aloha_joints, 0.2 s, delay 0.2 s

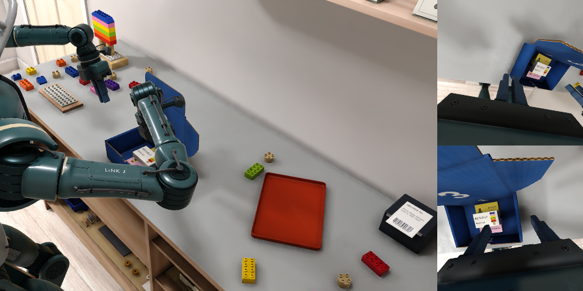R joints 74 35 -75 109 66 -89 68, 475 -97 147, 27 9 -96, 6 -100 -8, 84. L joints 77 57 -75 106 95 -79 57, 461 205 166, 6 -33 -94, 17 -93 34, 8. Torso joints 397. Base. Camera -103 -972 954, 53 59 -61, 76 -65 3
[1.339, 1.001, -1.309, 1.843, 1.653, -1.375, 0.998, 0.07, 1.289, 0.608, -1.314, 1.902, 1.151, -1.557, 1.181, 0.76, 0.397, 0.000, 0.000, 0.000]

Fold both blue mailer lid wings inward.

[1.305, 0.900, -1.229, 1.547, 1.993, -1.445, 1.079, 0.17, 1.301, 0.864, -1.162, 1.813, 1.393, -1.374, 0.464, 0.68, 0.396, 0.000, 0.000, 0.000]
